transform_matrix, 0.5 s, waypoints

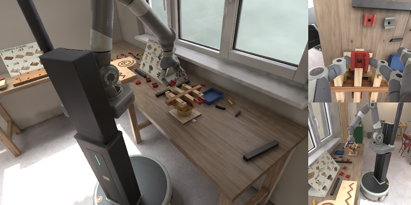R 392 -207 189, 2 -2 -100, 86 -51 3, 39, tips 0 -32 176, 30 95 176, 0 30 178, -30 95 177. Base. Camera -518 -621 754, 69 43 -58, 45 -89 -11
matrix: 0.509 0.860 0.023 0.392 0.861 -0.509 -0.021 -0.207 -0.006 0.030 -1.000 0.189; gripper: 0.039; thumb: 0.000 -0.032 0.176; index: 0.030 0.095 0.176; middle: 0.000 0.030 0.178; ring: -0.030 0.095 0.177
base: 0.000 0.000 0.000

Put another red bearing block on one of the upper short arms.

matrix: 0.513 0.858 0.024 0.394 0.859 -0.512 -0.021 -0.203 -0.006 0.031 -0.999 0.209; gripper: 0.066; thumb: 0.000 -0.046 0.176; index: 0.030 0.113 0.166; middle: 0.000 0.043 0.178; ring: -0.030 0.118 0.162
